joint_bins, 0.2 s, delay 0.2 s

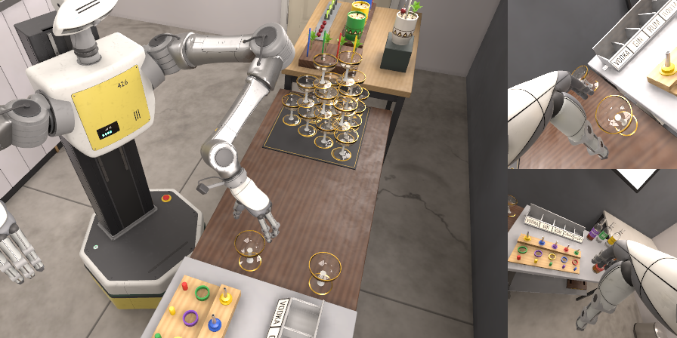R joints 74 108 -46 107 -79 76 -156, 495 -418 402, 0 0 -100, 100 0 0, 104, tips 9 -10 133, 25 112 135, 7 113 135, -11 113 131. L joints 103 44 -107 117 57 -69 116, 648 57 145, -1 1 -100, -98 -19 1, 101, tips 9 8 134, 26 -110 135, 7 -110 136, -11 -44 72. Torso joints 587. Base. Camera 1100 -405 1043, -48 50 -72, 72 69 0

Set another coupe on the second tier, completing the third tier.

128 128 128 128 128 128 128 255 128 128 128 128 128 128 128 128 128 128 128 128 127 125 128 125 128 128 128 248 128 128 128 128 128 128 128 128 128 128 128 128 128 128 128 128
